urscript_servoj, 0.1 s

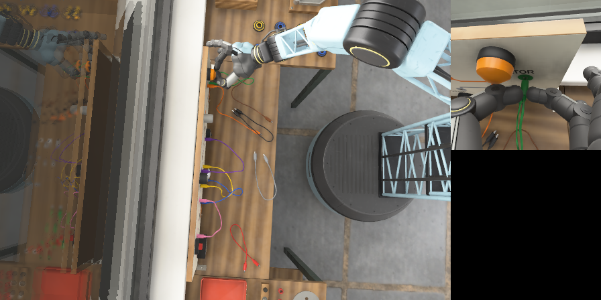R joints 21 67 -10 99 -47 -43 125, 829 -273 175, 75 10 -65, -1 -99 -17, 4, tips 0 -16 159, 30 93 177, 0 11 161, -30 93 177. Torso joints 807. Base. Camera 793 118 1467, 0 -9 -100, -100 -3 1
servoj([0.3599, 1.1641, -0.1666, 1.7196, -0.8204, -0.7502, 2.1876])
rq_move(249)
set_thumb([0.000, -0.016, 0.159])
set_index([0.030, 0.093, 0.177])
set_middle([0.000, 0.011, 0.161])
set_ring([-0.030, 0.093, 0.177])
set_torso([0.807])
set_base([0.000, 0.000, 0.0000])

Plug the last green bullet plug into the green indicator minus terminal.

servoj([0.3721, 1.1995, -0.1626, 1.7422, -0.7042, -0.8995, 2.1036])
rq_move(255)
set_thumb([0.000, -0.004, 0.151])
set_index([0.030, 0.094, 0.176])
set_middle([0.000, -0.010, 0.147])
set_ring([-0.030, 0.094, 0.176])
set_base([0.000, 0.000, 0.0001])
